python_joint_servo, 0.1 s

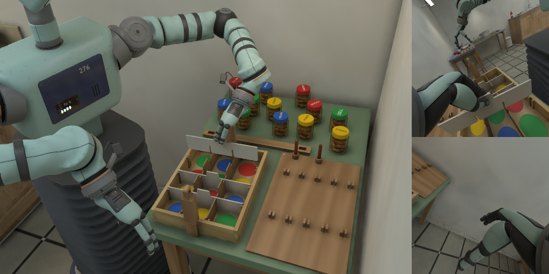R joints 96 68 -85 118 -141 81 -123, 508 -169 1038, -1 0 -100, 100 0 -1, 81, tips 13 -10 103, 18 89 104, 3 90 105. L joints 44 80 -46 111 143 -65 -19, 389 219 967, -29 -24 -92, -39 91 -12, 0, tips 12 -33 104, 18 -43 106, 3 -45 105. Torso joints 266. Base. Camera 949 -384 1624, -56 55 -62, 75 66 -9
right.servo_j([1.677, 1.195, -1.485, 2.064, -2.456, 1.405, -2.154])
right.gripper.move(0.081)
right.move_thumb(0.013, -0.010, 0.103)
right.move_index(0.018, 0.089, 0.104)
right.move_middle(0.003, 0.090, 0.105)
left.servo_j([0.769, 1.393, -0.802, 1.934, 2.496, -1.142, -0.337])
left.gripper.move(0.000)
left.move_thumb(0.012, -0.033, 0.104)
left.move_index(0.018, -0.043, 0.106)
left.move_middle(0.003, -0.045, 0.105)
torso.move(0.266)
base.move(0.000, 0.000, 0.000)

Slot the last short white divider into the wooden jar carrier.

right.servo_j([1.679, 1.196, -1.484, 2.066, -2.455, 1.407, -2.155])
left.servo_j([0.765, 1.377, -0.824, 1.923, 2.478, -1.136, -0.358])
left.move_thumb(0.014, -0.043, 0.101)
left.move_index(0.017, -0.035, 0.103)
left.move_middle(0.003, -0.041, 0.104)
